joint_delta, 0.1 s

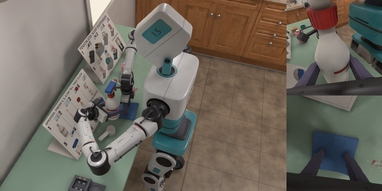R joints 86 15 -105 118 -100 78 94, 294 -13 16, -1 0 -100, 18 -98 0, 60. L joints 81 68 -93 116 -39 61 -83, 316 103 160, -30 -80 -52, -94 35 0, 73. Torso joints 403. Base. Camera -166 994 1457, 22 -61 -76, -93 -37 3

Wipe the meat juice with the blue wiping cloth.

R499500498499498499500494 L501501501500500501501490 B500500500
